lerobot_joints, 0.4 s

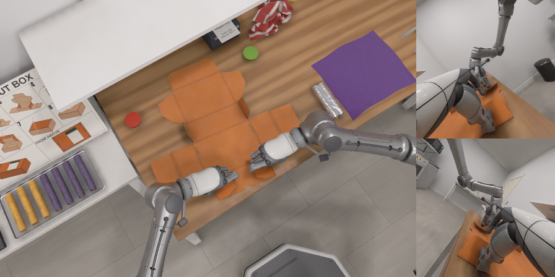R joints 28 46 -38 116 95 -44 -43, 534 -57 27, 7 52 -85, 11 85 52, 22, tips 15 24 122, 17 78 123, 7 47 80, -11 44 71. L joints 35 40 -36 102 111 -60 -61, 548 47 26, -7 -53 -85, 12 84 -53, 22, tips 15 -25 123, 17 -77 124, 7 -47 80, -11 -43 71. Torso joints 718. Base. Camera 362 193 1136, 29 -14 -95, -53 -85 -3
{"right_j1.pos": 27.6, "right_j2.pos": 45.6, "right_j3.pos": -37.7, "right_j4.pos": 115.8, "right_j5.pos": 94.6, "right_j6.pos": -44.0, "right_j7.pos": -42.8, "right_grip.pos": 21, "right_thumb_x.pos": 15.3, "right_thumb_y.pos": 24.3, "right_thumb_z.pos": 122.5, "right_index_x.pos": 17.1, "right_index_y.pos": 77.6, "right_index_z.pos": 123.1, "right_middle_x.pos": 6.6, "right_middle_y.pos": 46.9, "right_middle_z.pos": 79.8, "right_ring_x.pos": -10.9, "right_ring_y.pos": 43.5, "right_ring_z.pos": 71.3, "left_j1.pos": 35.3, "left_j2.pos": 40.3, "left_j3.pos": -36.5, "left_j4.pos": 101.6, "left_j5.pos": 111.0, "left_j6.pos": -60.3, "left_j7.pos": -61.0, "left_grip.pos": 21, "left_thumb_x.pos": 15.4, "left_thumb_y.pos": -24.5, "left_thumb_z.pos": 122.7, "left_index_x.pos": 17.1, "left_index_y.pos": -77.4, "left_index_z.pos": 123.6, "left_middle_x.pos": 6.6, "left_middle_y.pos": -47.1, "left_middle_z.pos": 80.2, "left_ring_x.pos": -11.1, "left_ring_y.pos": -43.3, "left_ring_z.pos": 70.8, "t1.pos": 717.7, "forward.pos": 0.0, "left.pos": 0.0, "turn_left.pos": 0.0}

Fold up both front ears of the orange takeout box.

{"right_j1.pos": 30.1, "right_j2.pos": 49.6, "right_j3.pos": -37.8, "right_j4.pos": 119.9, "right_j5.pos": 91.5, "right_j6.pos": -46.2, "right_j7.pos": -35.3, "right_grip.pos": 24, "right_thumb_x.pos": 15.3, "right_thumb_y.pos": 21.2, "right_thumb_z.pos": 122.3, "right_index_x.pos": 17.1, "right_index_y.pos": 77.7, "right_index_z.pos": 123.2, "right_middle_x.pos": 7.1, "right_middle_y.pos": 47.0, "right_middle_z.pos": 80.1, "right_ring_x.pos": -10.4, "right_ring_y.pos": 43.5, "right_ring_z.pos": 71.4, "left_j1.pos": 38.5, "left_j2.pos": 44.5, "left_j3.pos": -38.0, "left_j4.pos": 105.5, "left_j5.pos": 109.4, "left_j6.pos": -60.3, "left_j7.pos": -55.3, "left_grip.pos": 24, "left_thumb_x.pos": 14.8, "left_thumb_y.pos": -22.4, "left_thumb_z.pos": 123.0, "left_index_x.pos": 17.0, "left_index_y.pos": -77.1, "left_index_z.pos": 123.6, "left_middle_x.pos": 6.6, "left_middle_y.pos": -47.1, "left_middle_z.pos": 79.5, "left_ring_x.pos": -11.1, "left_ring_y.pos": -43.3, "left_ring_z.pos": 70.9, "t1.pos": 718.2, "forward.pos": 0.1, "left.pos": -0.2, "turn_left.pos": 0.0}
